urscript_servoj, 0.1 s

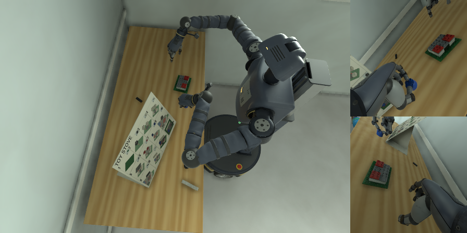R joints 56 68 -52 94 102 -68 -42, 525 -333 102, 0 0 -100, 50 86 0, 49, tips 15 3 124, 15 90 125, 6 44 74, -10 40 66, -21 39 60. L joints 75 30 -86 131 42 -87 77, 413 15 88, -1 0 -100, -93 37 0, 8, tips 17 -31 106, 18 -63 108, 7 -44 64, -10 -42 57, -22 -41 52. Torso joints 553. Base. Camera 429 631 1186, 3 -43 -90, -99 -14 4
servoj([0.9756, 1.1912, -0.9107, 1.6466, 1.7856, -1.1806, -0.7316]) # right
rq_move(126) # right
set_thumb([0.015, 0.003, 0.124]) # right
set_index([0.015, 0.090, 0.125]) # right
set_middle([0.006, 0.044, 0.074]) # right
set_ring([-0.010, 0.040, 0.066]) # right
set_little([-0.021, 0.039, 0.060]) # right
servoj([1.3034, 0.5313, -1.5007, 2.2890, 0.7272, -1.5261, 1.3472]) # left
rq_move(235) # left
set_thumb([0.017, -0.031, 0.106]) # left
set_index([0.018, -0.063, 0.108]) # left
set_middle([0.007, -0.044, 0.064]) # left
set_ring([-0.010, -0.042, 0.057]) # left
set_little([-0.022, -0.041, 0.052]) # left
set_torso([0.553])
set_base([0.000, 0.000, 0.0000])

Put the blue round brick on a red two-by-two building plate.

servoj([0.9746, 1.1916, -0.9106, 1.6465, 1.7869, -1.1798, -0.7324]) # right
set_thumb([0.015, 0.004, 0.124]) # right
set_ring([-0.010, 0.041, 0.066]) # right
servoj([1.3109, 0.3264, -1.5097, 2.1494, 0.7052, -1.6197, 1.4434]) # left
rq_move(255) # left
set_thumb([0.017, -0.034, 0.105]) # left
set_index([0.019, -0.059, 0.106]) # left
set_middle([0.007, -0.044, 0.066]) # left
set_ring([-0.010, -0.042, 0.058]) # left
set_little([-0.021, -0.041, 0.053]) # left
